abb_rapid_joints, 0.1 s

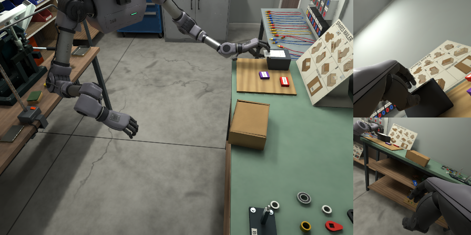R joints 0 33 113 64 -76 -21, 440 -286 872, -10 24 -96, 77 63 8, 46, tips 15 17 124, 23 77 126, 5 78 125, -14 78 121, -34 78 110. L joints -2 38 68 -95 -36 138, 538 612 929, 67 55 -50, -39 -31 -87, 24, tips 15 -28 124, 22 -66 125, 5 -67 125, -11 -40 66, -27 -38 59. Torso joints 468. Base. Camera 1217 -629 1660, -58 47 -67, 66 75 -5
T_ROB_R: MoveAbsJ [-0.1,32.8,112.7,64.2,-76.0,-20.7], vmax, fine, tool0;
T_ROB_R: g_MoveTo 46.0;
T_ROB_R: Set_thumb [14.8,16.5,124.0];
T_ROB_R: Set_index [23.2,77.2,125.6];
T_ROB_R: Set_middle [5.0,77.7,125.1];
T_ROB_R: Set_ring [-13.5,77.9,121.5];
T_ROB_R: Set_little [-34.5,77.6,109.5];
T_ROB_L: MoveAbsJ [-1.7,37.8,67.5,-94.6,-36.0,137.6], vmax, fine, tool0;
T_ROB_L: g_MoveTo 23.7;
T_ROB_L: Set_thumb [15.4,-27.7,124.3];
T_ROB_L: Set_index [22.2,-66.3,125.1];
T_ROB_L: Set_middle [5.0,-66.5,125.1];
T_ROB_L: Set_ring [-11.3,-40.0,65.7];
T_ROB_L: Set_little [-27.0,-37.6,59.1];
Set_torso [468.1];
Set_base [0.0,0.0,0.0];

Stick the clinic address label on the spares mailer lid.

T_ROB_R: g_MoveTo 45.6;
T_ROB_R: Set_thumb [14.9,16.4,124.0];
T_ROB_R: Set_index [23.7,77.0,125.6];
T_ROB_R: Set_middle [5.0,77.4,125.3];
T_ROB_R: Set_ring [-13.8,77.9,121.4];
T_ROB_R: Set_little [-34.3,77.5,109.5];
T_ROB_L: MoveAbsJ [-2.0,37.9,68.1,-93.9,-36.1,136.9], vmax, fine, tool0;
T_ROB_L: g_MoveTo 14.8;
T_ROB_L: Set_thumb [15.4,-32.5,124.3];
T_ROB_L: Set_index [22.2,-62.4,125.1];
T_ROB_L: Set_middle [5.0,-61.7,125.1];
T_ROB_L: Set_ring [-11.4,-40.0,66.0];
T_ROB_L: Set_little [-27.0,-37.6,58.5];
Set_base [0.1,0.1,0.0];
